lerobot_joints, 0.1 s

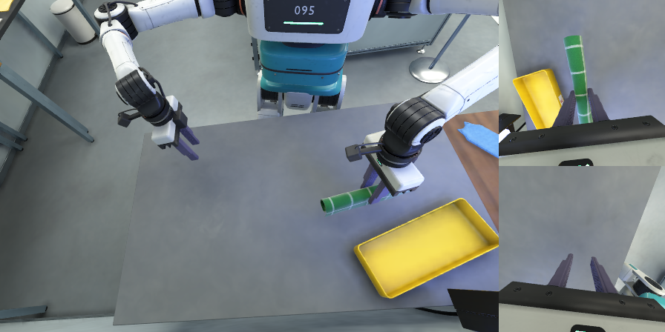R joints 96 59 -91 101 -79 89 -64, 453 -275 102, -3 14 -99, -96 -27 -1, 44. L joints 120 38 -125 99 -76 72 -11, 505 231 101, 11 7 -99, -89 -44 -13, 30. Torso joints 347. Base. Camera 751 37 694, -41 -20 -89, -22 97 -11
{"right_j1.pos": 95.7, "right_j2.pos": 59.1, "right_j3.pos": -90.8, "right_j4.pos": 100.9, "right_j5.pos": -78.9, "right_j6.pos": 89.3, "right_j7.pos": -63.6, "right_grip.pos": 35, "left_j1.pos": 120.4, "left_j2.pos": 38.3, "left_j3.pos": -125.1, "left_j4.pos": 98.6, "left_j5.pos": -76.0, "left_j6.pos": 71.7, "left_j7.pos": -11.4, "left_grip.pos": 23, "t1.pos": 347.0, "forward.pos": 0.0, "left.pos": 0.0, "turn_left.pos": 0.0}

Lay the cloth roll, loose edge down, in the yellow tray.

{"right_j1.pos": 95.7, "right_j2.pos": 59.1, "right_j3.pos": -90.8, "right_j4.pos": 100.9, "right_j5.pos": -78.9, "right_j6.pos": 89.3, "right_j7.pos": -63.6, "right_grip.pos": 35, "left_j1.pos": 118.1, "left_j2.pos": 43.2, "left_j3.pos": -123.8, "left_j4.pos": 94.7, "left_j5.pos": -79.8, "left_j6.pos": 73.1, "left_j7.pos": -15.3, "left_grip.pos": 19, "t1.pos": 347.2, "forward.pos": -0.1, "left.pos": 0.0, "turn_left.pos": 0.0}
